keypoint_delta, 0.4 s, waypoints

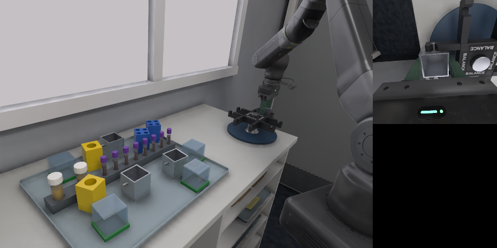R 377 366 982, -1 100 0, -64 0 -76, 54. Base. Camera 1264, 3 42 91, 100 -8 0

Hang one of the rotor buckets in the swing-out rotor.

R500501500507499510494500492 B500499500
